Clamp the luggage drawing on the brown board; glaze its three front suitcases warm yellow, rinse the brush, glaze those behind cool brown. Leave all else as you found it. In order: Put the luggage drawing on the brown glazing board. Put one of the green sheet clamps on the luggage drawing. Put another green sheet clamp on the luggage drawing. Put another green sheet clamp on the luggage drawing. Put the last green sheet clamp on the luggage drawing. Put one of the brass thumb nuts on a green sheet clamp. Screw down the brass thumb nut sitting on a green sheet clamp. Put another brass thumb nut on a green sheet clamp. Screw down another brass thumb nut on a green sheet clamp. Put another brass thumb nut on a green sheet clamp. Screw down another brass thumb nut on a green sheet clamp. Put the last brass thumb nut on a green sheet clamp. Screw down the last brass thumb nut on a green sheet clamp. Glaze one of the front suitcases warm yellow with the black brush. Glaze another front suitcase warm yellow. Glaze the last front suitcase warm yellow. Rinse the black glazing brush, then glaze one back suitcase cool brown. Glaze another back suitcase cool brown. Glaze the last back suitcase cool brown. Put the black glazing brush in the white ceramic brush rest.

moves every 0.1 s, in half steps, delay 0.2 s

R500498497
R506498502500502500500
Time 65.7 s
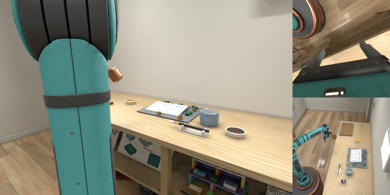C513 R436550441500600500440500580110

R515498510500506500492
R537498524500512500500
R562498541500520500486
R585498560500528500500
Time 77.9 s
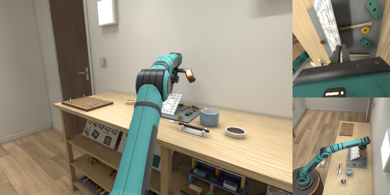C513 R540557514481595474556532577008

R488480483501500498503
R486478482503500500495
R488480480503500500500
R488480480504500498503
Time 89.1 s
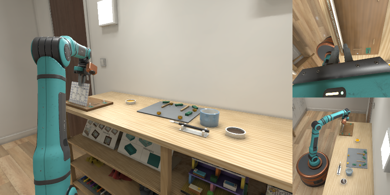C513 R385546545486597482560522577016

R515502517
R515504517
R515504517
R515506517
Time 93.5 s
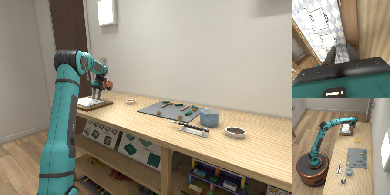C513 R402576566479594473558534574036

hold
R503490500
R503482502
R508464506
R510450510
R513438513
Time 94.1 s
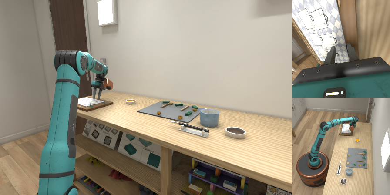C513 R402575567479594473558534574036

R513438516
R511448511
R508464509
R503478502
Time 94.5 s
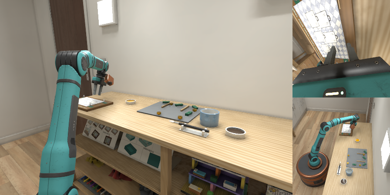C513 R404567569480594473558534574036

hold
hold
hold
hold
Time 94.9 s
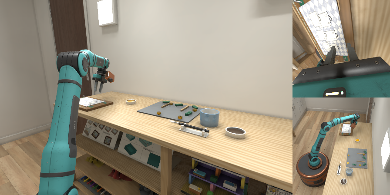C513 R405562571480594473558534574036

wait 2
R491496498503490500497
R482494504504478498500
R471494508507466498500
R466494511508458496495
R461496510509454495500
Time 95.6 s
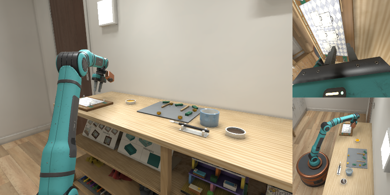C513 R403562571483595473551532580033

R460496512511452496496
R459498513511452496500
R459498513511452496497
R459500513511452499500
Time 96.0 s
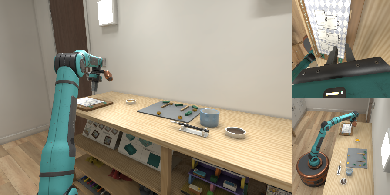C513 R397562574492596475528526592024

R459500513511452499497
R460500515510454500500
R462500513510458500500
R463500511510460500500
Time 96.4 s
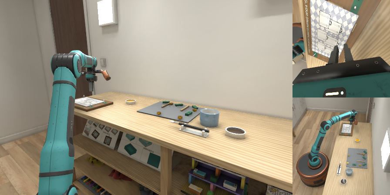C513 R390562577500598479501521598018

R466500511512462501495
R463502511510458503500
R459504513510456503497
R458504515510454503500
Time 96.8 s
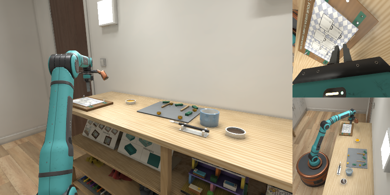C513 R384563579503599485478515596013

R455504515510452503500
R455504515511452506500
R456506514511452506497
R456508514509452507500
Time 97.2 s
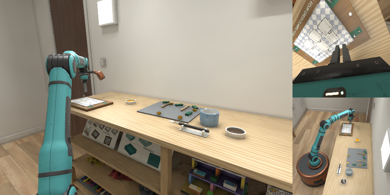C513 R377564582505599491455510589010

R454510512509454507495
R456520514509456507500
R463530511508462506500
R474536507505474504500
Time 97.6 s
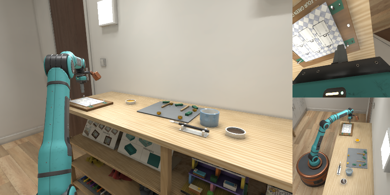C513 R369567585502600498429503571000

R488538503503486502500
R496538499
R500536497
R501530496
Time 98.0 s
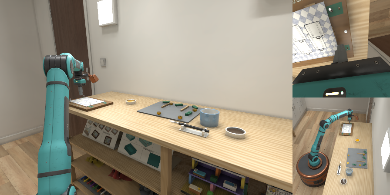C513 R366573586500600500421500562000

R502524494
R505512494
R505504494
R501498496
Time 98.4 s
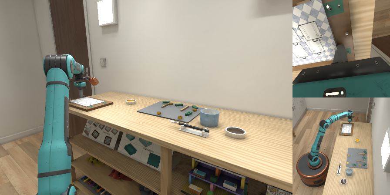C513 R366578586500600500421500562000

R498496499
R494486501
R494472501
R494446501
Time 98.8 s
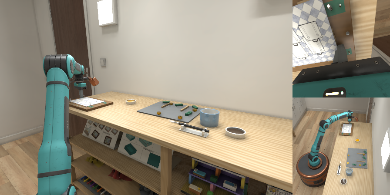C513 R366578586500600500421500562000

R498428499
R498428499
R500444497
R500466497
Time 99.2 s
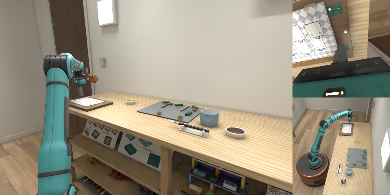C513 R366569586500600500421500562000

hold
hold
hold
hold
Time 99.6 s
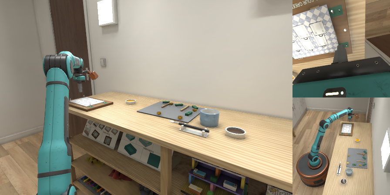C513 R366565586500600500421500562000

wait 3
R500506497
R500516497
R500534497
R501546498
R502552497
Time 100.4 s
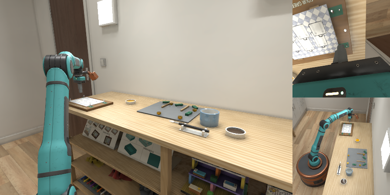C513 R366568586500600500421500562000

R502548497
R502538497
R502528497
R504516495
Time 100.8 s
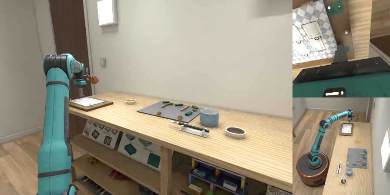C513 R366575586500600500421500562000

R505506494
R503498492
R505496494
hold
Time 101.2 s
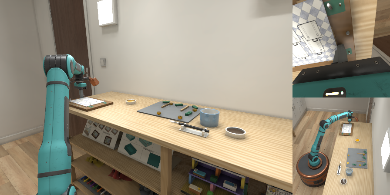C513 R367579585500600500421500562000

hold
hold
hold
R497484498
R497470498
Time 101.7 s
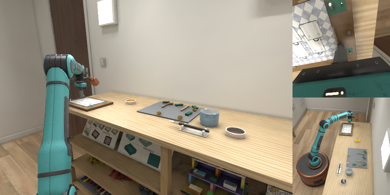C513 R367579585500600500421500562000

R501450498
R512438494500504500500
R538442484500512500500
R567456474500522500510
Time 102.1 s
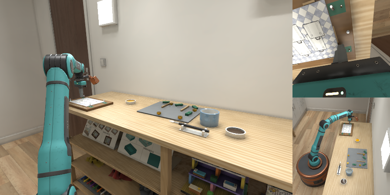C513 R368572585500600500422500562000

R599470461500532500507
R620478455500538500500
R631482450500542500500
R635486448500542500504
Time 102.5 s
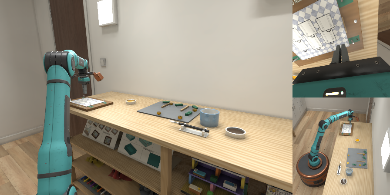C513 R379567581500600500430500572004

R636492447500542500500
R636494447498544499503
R638496448498544499500
R638496448500544497500
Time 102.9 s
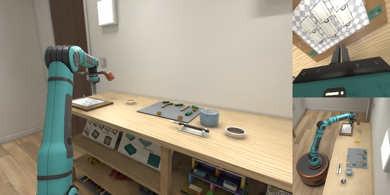C513 R402565573499600500450499587008

R638496448501542498500
R636496447501542498504
R638496448500542500500
R638496448498544499500
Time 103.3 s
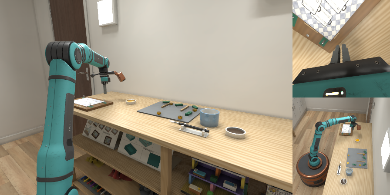C513 R428565563499600501477499597012

R638498448498544499500
R638498448500544497503
R638496448500542497500
R636496447498542499500
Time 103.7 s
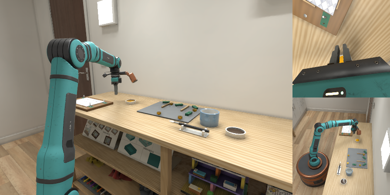C513 R448565556499600500499500600015

R636498447500542500500
R638498448500544500504
R638498448501544498500
R638496448500544497500
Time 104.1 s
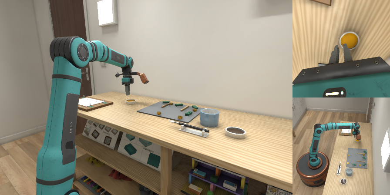C513 R474565547499600500527500596019

R638496448498542499500
R638496448498542499503
R638498448498544499500
R635498448500544497500
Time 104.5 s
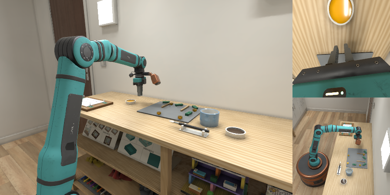C513 R497565538499600500550500586022

R635498448501544498500
R636498447500542500503
R638496448500542500500
R638498448498544499500
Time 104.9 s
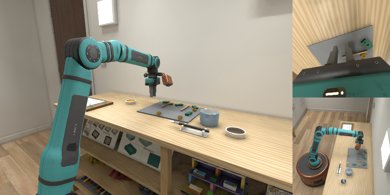C513 R520565530500600501571500571025

R638498448498544499500
R636500447498544499504
R638502448500542500500
R636506450501542498500
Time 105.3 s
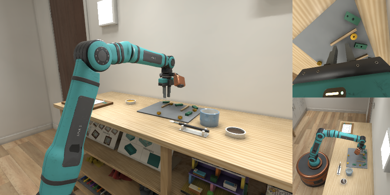C513 R543565522499600500586501550029

R635510448501542498500
R632516449500542497503
R625522451498540499500
R610526457498536499500
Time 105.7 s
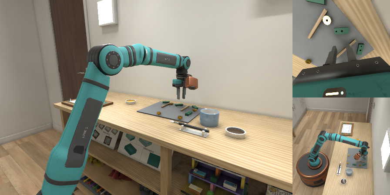C513 R566567513500600501596500528032

R580528469500526500500
R548526482500516500500
R520518490
hold
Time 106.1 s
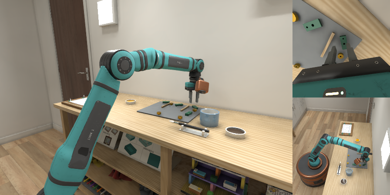C513 R580572508499600500599501512032

hold
R498498499
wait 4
R497498500
hold
hold
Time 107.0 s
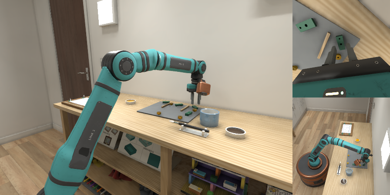C513 R582573507500600500600500510032

hold
R500504500
R499512502
R499522502
R498530499
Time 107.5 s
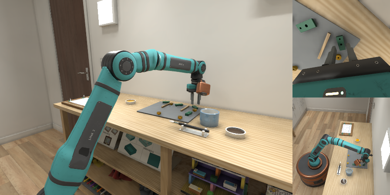C513 R582574508500600500600500510032

R498528499
R498524499
hold
R498506499
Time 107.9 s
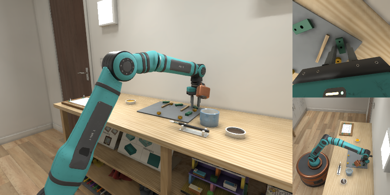C513 R582579508500600500600500510032

hold
R498498499500500500468
hold
hold
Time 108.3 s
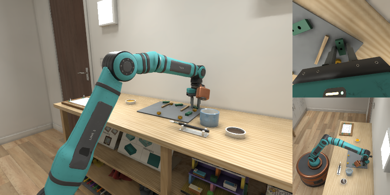C513 R582581508500600500600500510026

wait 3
R497484498
R494470498501498498500
R480462500501488498500
R460464502501476498500
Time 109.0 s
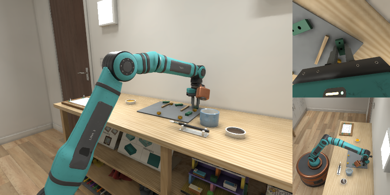C513 R582580508499600500600501510022

R439472506500464500500
R425480507500456500500
R420486508500452500500
R419490510500450500500
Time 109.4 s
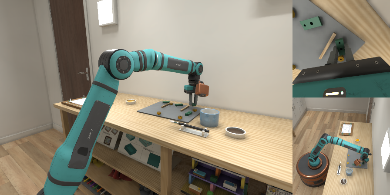C513 R577575508500600500598500521022

R419490510500450500500
R418490507500450500500
R418490507500450500500
R418488507500452500500
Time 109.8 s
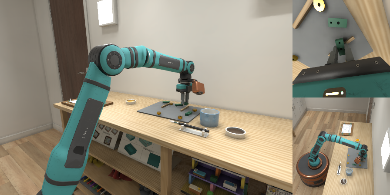C513 R564573510500600500588500548022

R417488508500452500500
R417490508500450500500
R418490507500450500500
R418492507500450500500
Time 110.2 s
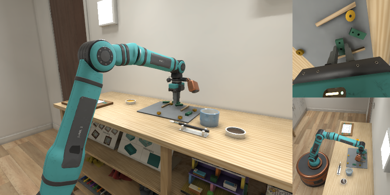C513 R548572512500600500568500573022

R418490507502450501500
R417490508502450501500
R418490507502450501500
R420492508500450500500
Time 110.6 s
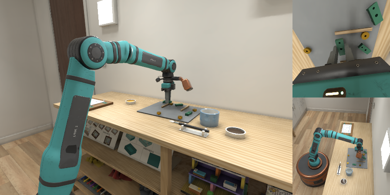C513 R535571513500600500544500590022

R420492508500450500500
R417490508500452500500
R418492507500452500500
R418490507500450500500
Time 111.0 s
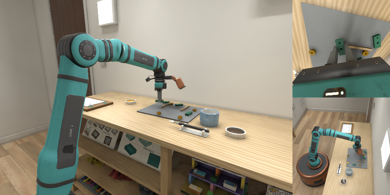C513 R521570515500600500516500599022

R418492507502450501500
R418492507502450501500
R418490507502452501500
R418492507500450500500
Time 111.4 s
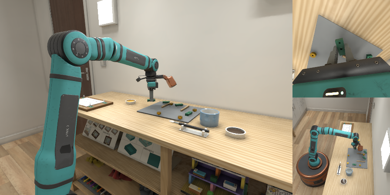C513 R509569516501600500490500600022

R420492508500450500500
R420490508500450500500
R418492507500452503500
R418492507500450503500
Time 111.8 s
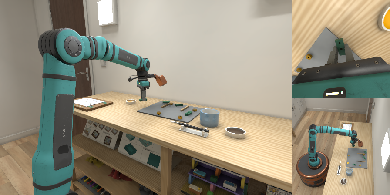C513 R494568518501600500458500591022

R419492505502450501500
R418490507500450500500
R418492507500452500500
R418492507500452500500
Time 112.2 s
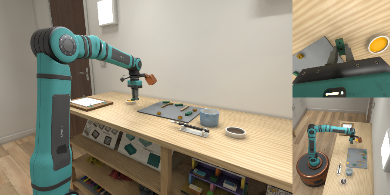C513 R480567520500600500434500575022

R418492507502450501500
R418490507502450501500
R420490508500450503500
R420492508499452502500
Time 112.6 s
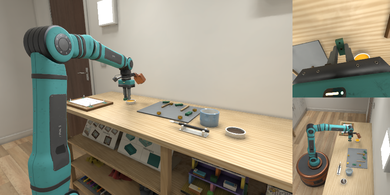C513 R466566521501600500415501553022

R418494507499450502500
R419494505500450500500
R419494505502450501500
R418494507502452501500
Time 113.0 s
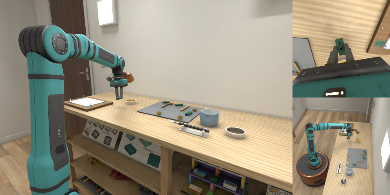C513 R453565523500600500403501526022

R418494507502452501500
R418494507500450500500
R418494507500450500500
R418496507499450502500
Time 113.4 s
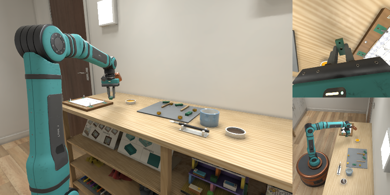C513 R441565525501600500400501501022

R418496507500450503500
R418496507500450503500
R418496507502452501500
R419496505500452500500
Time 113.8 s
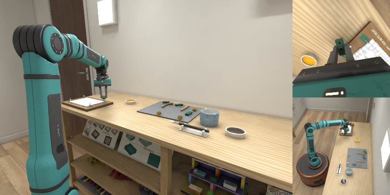C513 R427565526501600500404501472022

R418498507500452500500
R418498507499450502500
R420498508499450502500
R424500506499452502500
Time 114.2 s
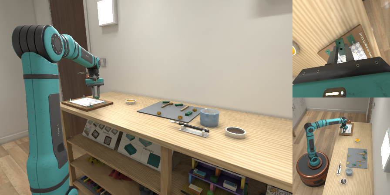C513 R412564528501600500418501443022

R441508504502464501500
R460514502502476501500
R480512500
hold
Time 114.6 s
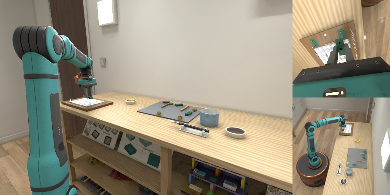C513 R400565529501600500435500424022

hold
hold
hold
hold
hold
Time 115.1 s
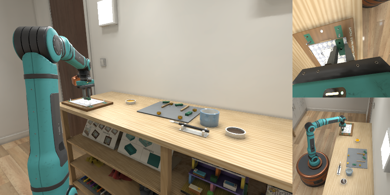C513 R399567530500600500438500422022

R501498496
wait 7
R507500491
R518504484
R527510475
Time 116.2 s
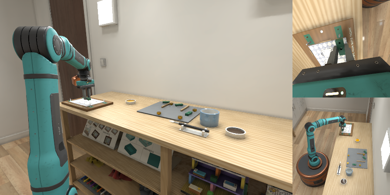C513 R399567529500600500438500422022

R531514474
R525516479
R514514486
R505512494
